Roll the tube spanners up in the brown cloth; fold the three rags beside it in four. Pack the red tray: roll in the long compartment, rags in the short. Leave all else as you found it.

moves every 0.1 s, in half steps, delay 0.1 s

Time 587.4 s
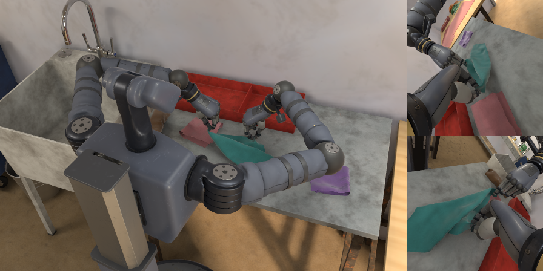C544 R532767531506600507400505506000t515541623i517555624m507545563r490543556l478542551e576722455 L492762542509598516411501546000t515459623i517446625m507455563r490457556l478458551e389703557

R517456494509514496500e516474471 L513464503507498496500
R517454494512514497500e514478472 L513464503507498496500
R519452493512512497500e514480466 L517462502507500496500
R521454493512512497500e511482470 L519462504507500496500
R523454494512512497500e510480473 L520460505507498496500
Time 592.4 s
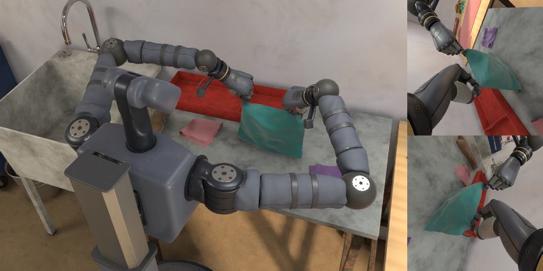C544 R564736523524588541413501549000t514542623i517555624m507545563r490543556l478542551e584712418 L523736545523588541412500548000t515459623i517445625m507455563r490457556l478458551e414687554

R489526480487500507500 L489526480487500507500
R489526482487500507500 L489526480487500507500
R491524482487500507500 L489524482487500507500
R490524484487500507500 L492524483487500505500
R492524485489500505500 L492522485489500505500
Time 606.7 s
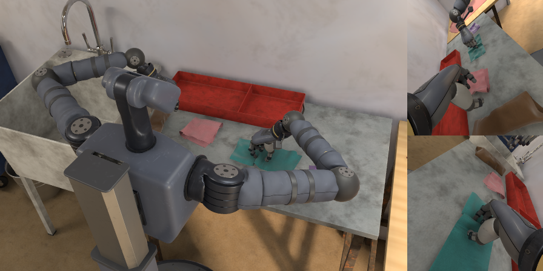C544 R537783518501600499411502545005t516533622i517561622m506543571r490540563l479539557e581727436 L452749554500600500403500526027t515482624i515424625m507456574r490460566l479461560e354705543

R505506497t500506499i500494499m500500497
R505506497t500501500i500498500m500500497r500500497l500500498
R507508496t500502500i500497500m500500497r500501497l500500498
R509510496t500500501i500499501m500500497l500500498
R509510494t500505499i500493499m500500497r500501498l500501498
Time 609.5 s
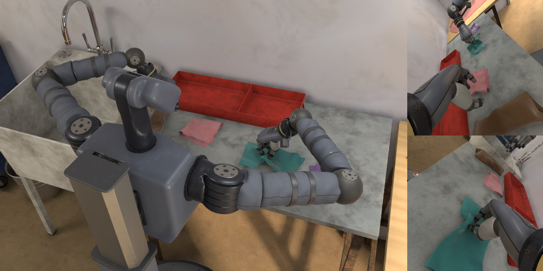C544 R542778516502600499411502545000t515541622i516555623m506545563r490542556l478542551e582724432 L452749554500600500403500526027t515482624i515424625m507456574r490460566l479461560e354705543

R500480500
R500484500
hold
R500498500
hold
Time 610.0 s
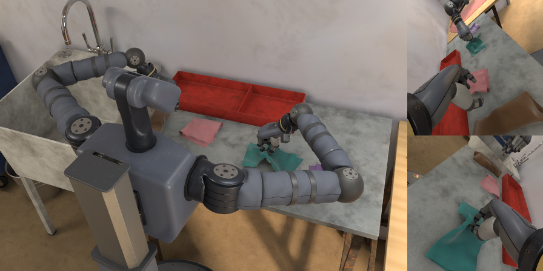C544 R542774516502600499411502545000t515541622i516555623m506545563r490542556l478542551e582723432 L452749554500600500403500526027t515482624i515424625m507456574r490460566l479461560e354705543

hold
R500488500
R498474500
R498468500
R498468500500500502500
R497466503
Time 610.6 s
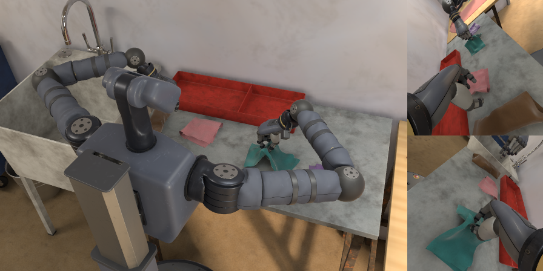C544 R541769516502600499411502545000t515541622i516555623m506545563r490542556l478542551e582722432 L452749554500600500403500526027t515482624i515424625m507456574r490460566l479461560e354705543

R497466503
R495466503
R493466504502500501500e501486504
R491470504e501486504
R493474506e500488508
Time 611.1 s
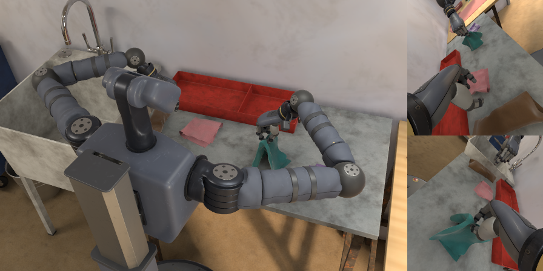C544 R540760517500600500411500545000t515541622i516555623m506545563r490542556l478542551e583719433 L452749554500600500403500526027t515482624i515424625m507456574r490460566l479461560e354705543

R491476506
R489480507
R485482508
R482482511
R477484514
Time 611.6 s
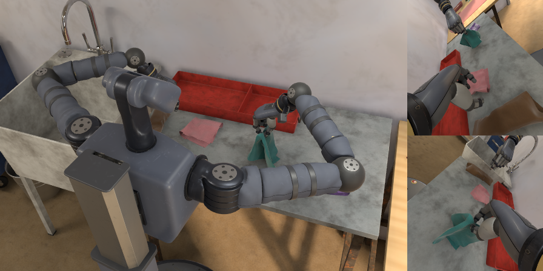C544 R537753519500600500411500545000t515541622i516555623m506545563r490542556l478542551e582716437 L452749554500600500403500526027t515482624i515424625m507456574r490460566l479461560e354705543

R475486516
R471488517
R469488518
R469490518
R469492518
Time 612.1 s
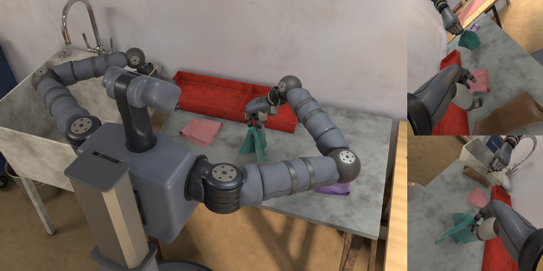C544 R529749524500600500411500545000t515541622i516555623m506545563r490542556l478542551e581715445 L452749554500600500403500526027t515482624i515424625m507456574r490460566l479461560e354705543

R469494518
R469496518e491490529
R473498517
R477498514
R485500508
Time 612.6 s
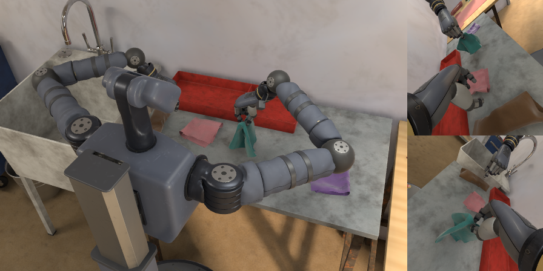C544 R522748528500600500411500545000t515541622i516555623m506545563r490542556l478542551e579714451 L452749554500600500403500526027t515482624i515424625m507456574r490460566l479461560e354705543

hold
hold
hold
hold
hold
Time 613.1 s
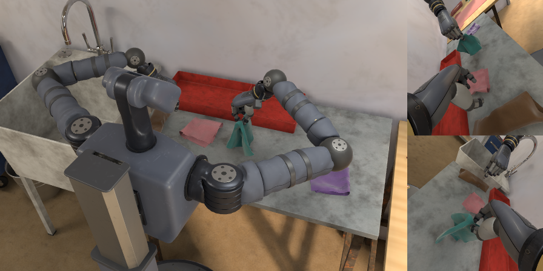C544 R520748529500600500411500545000t515541622i516555623m506545563r490542556l478542551e578714452 L452749554500600500403500526027t515482624i515424625m507456574r490460566l479461560e354705543

hold
hold
hold
hold
hold
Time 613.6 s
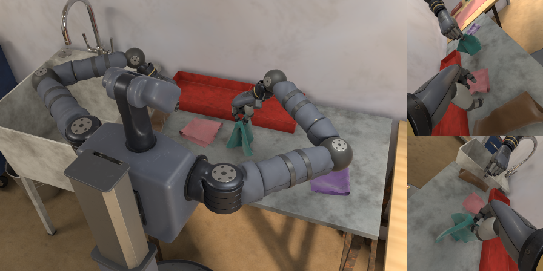C544 R520748529500600500411500545000t515541622i516555623m506545563r490542556l478542551e578714452 L452749554500600500403500526027t515482624i515424625m507456574r490460566l479461560e354705543

hold
hold
R505506497500500502500
R513514493501500506500
R516518490504500507500
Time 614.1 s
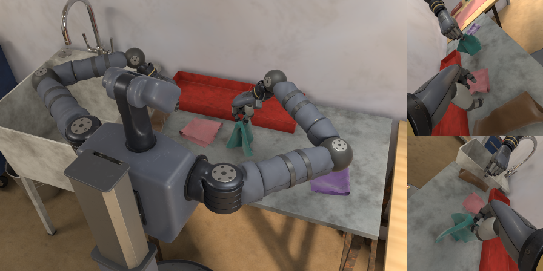C544 R520749529500600500411500545000t515541622i516555623m506545563r490542556l478542551e578714452 L452749554500600500403500526027t515482624i515424625m507456574r490460566l479461560e354705543

R518518489503500505500
R520518489503500505500
R520516489504500507500
R523514486502500508500
R525514486501500506500
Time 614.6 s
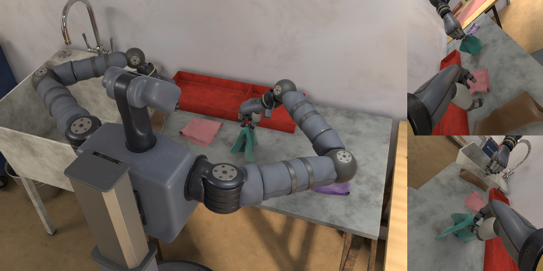C544 R526754526492600504411492545000t515541622i517555623m506545563r490542556l478542551e581720443 L452749554500600500403500526027t515482624i515424625m507456574r490460566l479461560e354705543

R529514485503500505500
R531512484503500505500
R533510482503500505500
R533512482502500508500
R533514484502500508500
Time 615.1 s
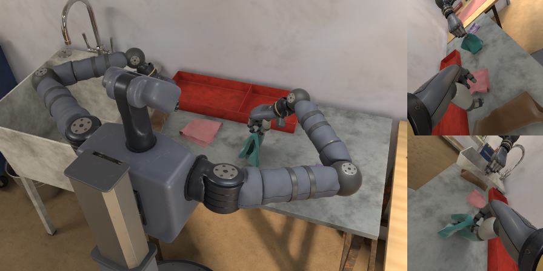C544 R534757522487599507412485544000t515541622i517555623m506545563r490542556l478542551e582722434 L452749554500600500403500526027t515482624i515424625m507456574r490460566l479461560e354705543

R531516484503500505500e504500472
R531518482503500505500
R529520483504500507500
R529522485504500507500
R531522484504500507500
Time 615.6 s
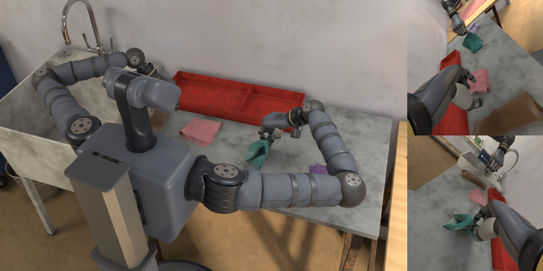C544 R542763517480598510413478544000t515541622i517555623m506545563r490542556l478542551e582724426 L452749554500600500403500526027t515482624i515424625m507456574r490460566l479461560e354705543

R529522485501500506500
R527524485501500506500
R527524485503500505500
R527524485503500505500
R527522485501500504500
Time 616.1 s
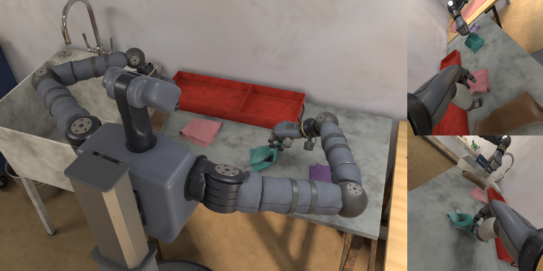C544 R550769513475596513414471543000t515541622i517555623m506545563r490542556l478542551e582727421 L452749554500600500403500526027t515482624i515424625m507456574r490460566l479461560e354705543

R525522486501500504500
R523522486
R522520489503500503500
R522518489
R522518489500500502500
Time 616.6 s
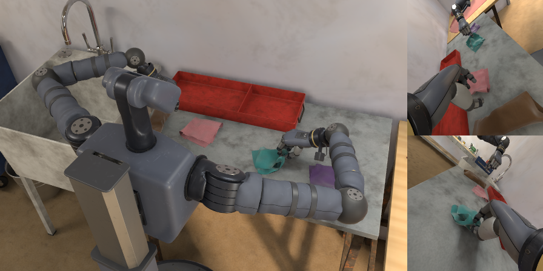C544 R556774510471595514415468542000t515541622i517555623m506545563r490542556l478542551e582728419 L452749554500600500403500526027t515482624i515424625m507456574r490460566l479461560e354705543

R520518489500500502500
R518518489500500502500
R516516490
R515512492
R509508496
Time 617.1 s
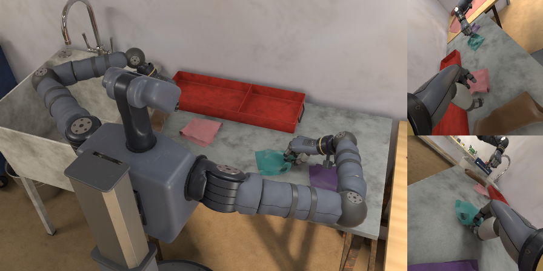C544 R561779507470594515416466542000t515541622i517555623m506545563r490542556l478542551e581730417 L452749554500600500403500526027t515482624i515424625m507456574r490460566l479461560e354705543

hold
hold
hold
Lt500501501i500498501m500500501
Lt500507501i501491501m499499511r500501505l500500501
R500498500500500502500 Lt500517501i503484501m498489532r499498527l501502514
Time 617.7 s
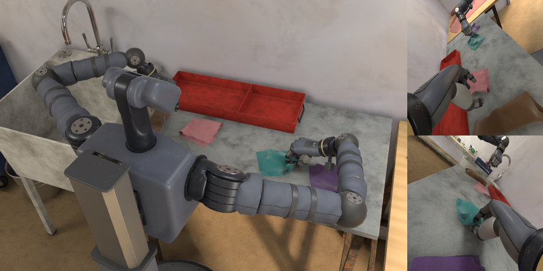C544 R562780506470594515416466542000t515541622i517555623m506545563r490542556l478542551e581730417 L452749554500600500403500526031t515484625i515421626m506457577r490460567l479461560e354705543

Lt500524499i505476499m498459546r496472551l499490538
Lt501522498i505479498m498446538r497446549l494458546
Lt500514498m500455518r498437527l492436527
Lm500473503
Lm500487499r501483498l499476495
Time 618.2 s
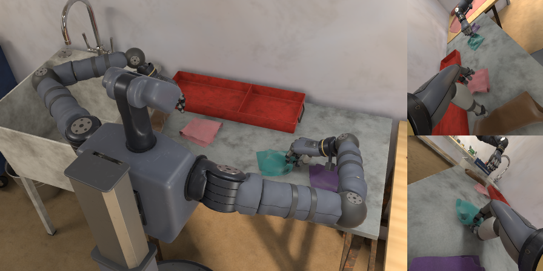C544 R562780506469594515416465542000t515541622i517555623m506545563r490542556l478542551e581730417 L452749554500600500403500526096t515512623i521395624m504400626r487399623l472406606e354705543

Lt500501500r500494498l501492497
L507500496t501500500i500501500m500498499r500498499l501498499
L523500492i500501500l500498499e519488512
Re502492500 L535502490500502502500t500496501i500502500m500502500r500501500l499499499
L540502486500504502500t500498500i500498499l499500500
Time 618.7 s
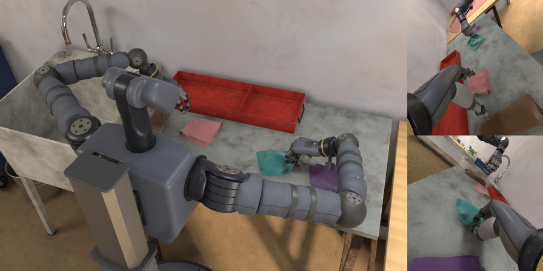C544 R562780506469594515416466542000t515541622i517555623m506545563r490542556l478542551e581729417 L456749553499600500404499526096t515511623i521400626m504394625r487394621l472398603e357703545

L544502485500504502500t500495501i500498499m500502500r500502500l500500501
L546504485500504502500t500499500i500496499m500502500r500502500l501502501
L548504484500504502500t500497502r500503500l500501501
L549506482500506502500t500493502i500499500m500502501
L551506481502506501500t500499501i500500499r500503500l499499500
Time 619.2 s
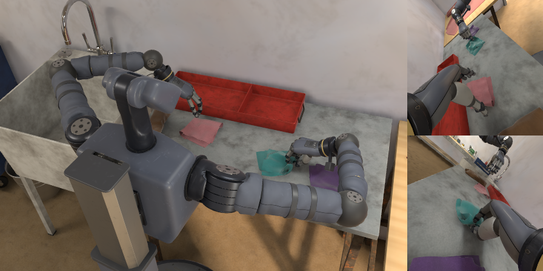C544 R562780506469594515416466542000t515541622i517555623m506545563r490542556l478542551e581729417 L469750548497600501405497531093t515506624i521398626m504397625r487398621l472400605e370702552

L553508481502504501500t500495501i500502500m500503500
L555508482501502504500t500502499r500503500l500502501e558486519
L555510480501502504500t500501500m500499500
L557510480500504502500t500497501i500504501m500500501r500503500l500503501
L557512480500504502500t500501500i500503500m500504500l500501500
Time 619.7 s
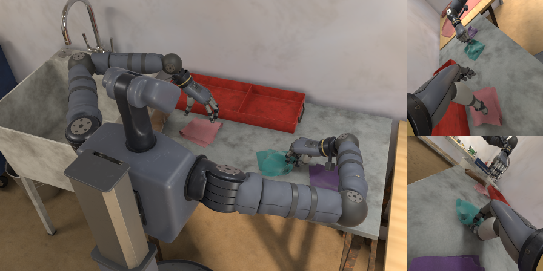C544 R562780506469594515416465542000t515541622i517555623m506545563r490542556l478542551e581729417 L484753543494600502406494534089t515504625i521401626m504399626r487402621l472402606e387700557

L556512478503502503500t500500499i500504500m500504500r500504500l500501501
R500500500 L558512478503500503500m500504499l500501501
L558512478t500499499i500503500m500505500r500503500l501503502e566492502
L556514478500500502500t500497500m500504500l501501501
L555516480503500503500t500496500i500503500m500504500r500502500l500502501
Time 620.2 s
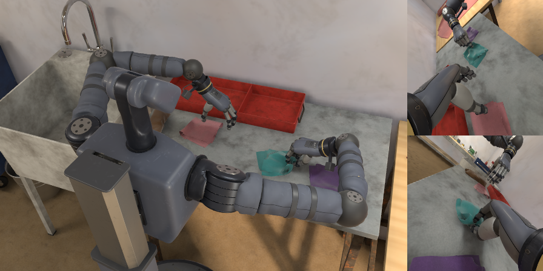C544 R562780506469594515416465542000t515541622i517555623m506545563r490542556l478542551e581729417 L500756537491600503407490535081t515502625i521406626m504406625r488406621l472405607e405699558

L555518480503500503500t500498500i500499500m500501500
L554520479501500504500t500493501i500502500m500502500r500502500l500502501
L554520479501500504500t499500500i500499500m500501500
L553522479t500495500i500503500m500502500r500502500l500502501e563502487
L551522479502500501500t500501499i500501500m500502500
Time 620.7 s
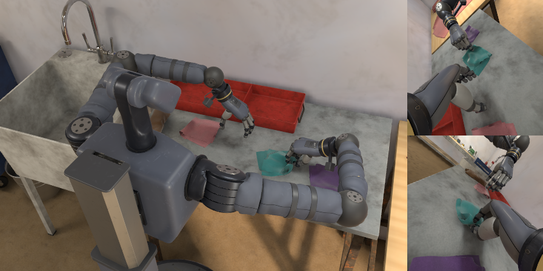C544 R562780506469594515416465542000t515541622i517555623m506545563r490542556l478542551e581729417 L514761532487599504407486535075t515498625i521407626m504408625r488408621l472407608e420700556

L549522480503500503500t500498500i500503500m500503500r500502500l500502501
L547524480501500504500t500501500i500499500m500501500
L545524483501500504500t500493500i500502500m500502500r500502500
L541522484t500500499i500499500m500501500
L539522484502500501500t500495500i500502500m500502500r500502500l500501500
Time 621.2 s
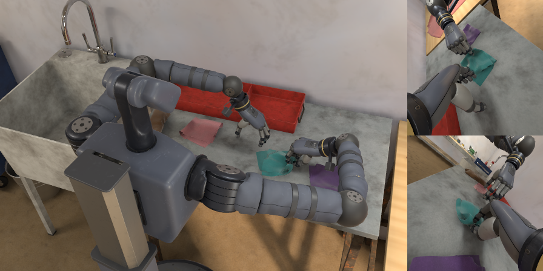C544 R562780506469594515416465542000t515541622i517555623m506545563r490542556l478542551e581729417 L527768526483598506408482534068t515494625i521410626m504411625r488411621l472409609e436703551

L537520485502500501500t500501500
L534520486503500503500t500499500i500503500m500502500r500502500l500501500e538508478
L532518486i500503500e534514479
L522514490t500497500i500499500
L509506496500500500500t500492500i500502500m500502500
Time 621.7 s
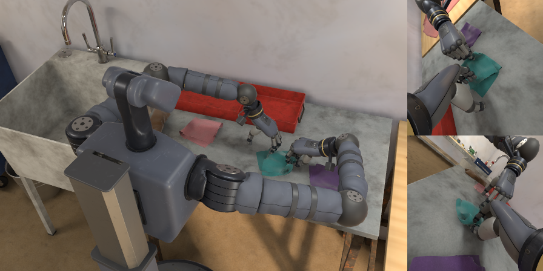C544 R562780506469594515416465542000t515541622i517555623m506545563r490542556l478542551e581729417 L537774522481598507408479534065t515493624i521412626m504414625r488413621l472411609e448707545

Lt499500500m499500500
Lt500502500m500499500
Lm500499500
Lt500502500
hold
L500504500
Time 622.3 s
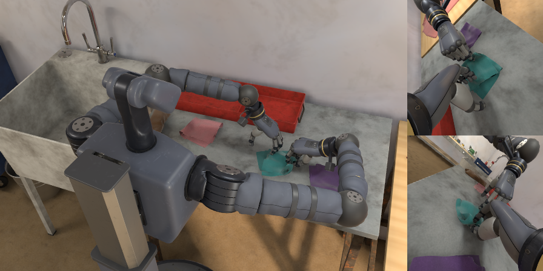C544 R562780506469594515416465542000t515541622i517555623m506545563r490542556l478542551e581729417 L537774522481598507408479534063t515492624i521414626m504414625r488413621l472411609e449708544

L504508499e502516500
L503512497e504522499
Re500502500 L503512497e503522497
L501512498e501524498
Re500498500 L500512500e501520498
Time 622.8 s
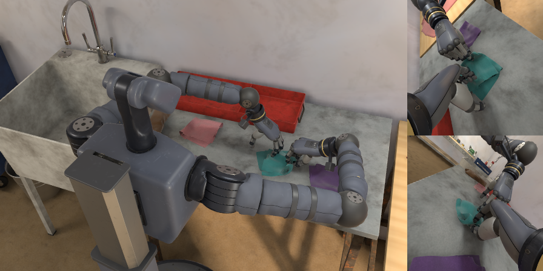C544 R562780506469594515416465542000t515541622i517555623m506545563r490542556l478542551e581729417 L538776522481598507408479534064t515492624i521414626m504414625r488413621l472411609e449712544

L498514500e500518500
L498514500e498524500
L496510501e494518501
L490508500e493518504
L488504501e491518504
